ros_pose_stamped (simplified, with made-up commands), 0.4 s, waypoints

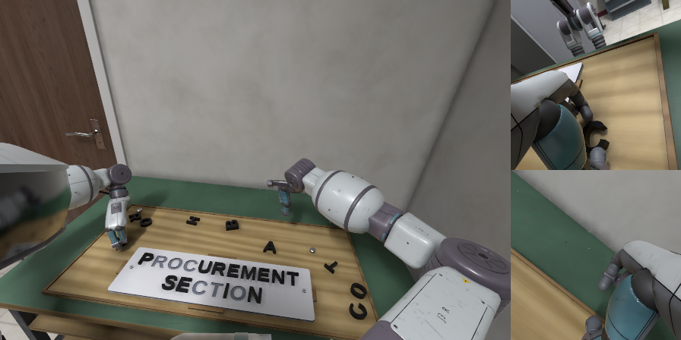R 800 -358 121, 0 0 -100, 100 1 0, 26, tips 24 26 134, 25 91 135, 9 54 93. L 702 268 17, 0 0 -100, 92 39 0, 29, tips 24 -24 133, 24 -93 135, 9 -55 93. Base. Camera 28 -204 689, 89 -4 -46, -2 -100 5
right_pose: {position: {x: 0.8001, y: -0.3584, z: 0.1207}, orientation: {x: 0.705, y: 0.709, z: -0.001, w: 0.000}}
right_gripper: {position: 0.0265}
right_thumb: {thumb_x: 0.0244, thumb_y: 0.0257, thumb_z: 0.1338}
right_index: {index_x: 0.0253, index_y: 0.0910, index_z: 0.1355}
right_middle: {middle_x: 0.0087, middle_y: 0.0543, middle_z: 0.0929}
left_pose: {position: {x: 0.7021, y: 0.2684, z: 0.0169}, orientation: {x: 0.553, y: 0.833, z: -0.001, w: 0.003}}
left_gripper: {position: 0.0293}
left_thumb: {thumb_x: 0.0242, thumb_y: -0.0240, thumb_z: 0.1334}
left_index: {index_x: 0.0243, index_y: -0.0926, index_z: 0.1354}
left_middle: {middle_x: 0.0087, middle_y: -0.0547, middle_z: 0.0929}
base: {forward: 0.0000, left: 0.0000, turn_left: 0.000}

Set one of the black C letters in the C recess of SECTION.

right_pose: {position: {x: 0.7998, y: -0.3586, z: 0.1207}, orientation: {x: 0.705, y: 0.709, z: -0.001, w: 0.000}}
right_gripper: {position: 0.0267}
right_thumb: {thumb_x: 0.0244, thumb_y: 0.0251, thumb_z: 0.1339}
right_index: {index_x: 0.0253, index_y: 0.0910, index_z: 0.1354}
right_middle: {middle_x: 0.0087, middle_y: 0.0542, middle_z: 0.0929}
left_pose: {position: {x: 0.7020, y: 0.2686, z: 0.0168}, orientation: {x: 0.553, y: 0.833, z: -0.001, w: 0.003}}
left_gripper: {position: 0.0235}
left_thumb: {thumb_x: 0.0243, thumb_y: -0.0260, thumb_z: 0.1335}
left_index: {index_x: 0.0250, index_y: -0.0881, index_z: 0.1355}
left_middle: {middle_x: 0.0087, middle_y: -0.0540, middle_z: 0.0922}
base: {forward: 0.0000, left: -0.0001, turn_left: 0.000}
